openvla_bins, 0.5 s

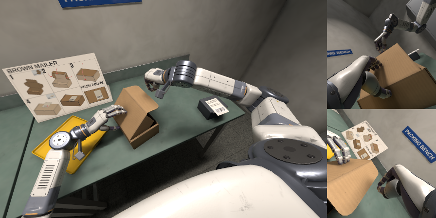R -61 -97 573, -21 37 91, -77 -63 8, 0, tips 15 41 123, 17 52 125, 6 44 68, -10 41 60, -21 40 54. L -205 53 572, 64 3 77, -43 84 33, 80, tips 15 0 125, 21 -96 125, 4 -95 125, -12 -96 122, -28 -96 107. Base. Head -26 49. Camera 579, 0 -65 -76

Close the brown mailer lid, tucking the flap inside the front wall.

112 138 123 137 137 120 1 128 128 128 128 128 128 128 128 128 128 128 128 128 128 128 127 128 128 127 124 129 222 128 129 128 128 128 128 129 127 128 128 128 128 128 128 128 128 128 128 128 128
